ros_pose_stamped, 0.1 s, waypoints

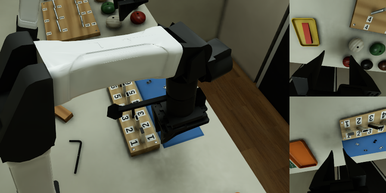R 356 -228 111, 6 1 -100, 1 100 1, 30. L 398 293 109, 0 2 -100, 4 100 2, 75. Camera 233 -508 619, 19 61 -77, 94 -33 -2
right_pose: {position: {x: 0.3558, y: -0.2283, z: 0.1114}, orientation: {x: 0.006, y: 1.000, z: 0.006, w: 0.028}}
right_gripper: {position: 0.0298}
left_pose: {position: {x: 0.3983, y: 0.2932, z: 0.1088}, orientation: {x: -0.018, y: -1.000, z: -0.009, w: 0.001}}
left_gripper: {position: 0.0750}

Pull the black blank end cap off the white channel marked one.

right_pose: {position: {x: 0.3266, y: -0.1843, z: 0.1014}, orientation: {x: 0.001, y: 0.998, z: 0.012, w: 0.060}}
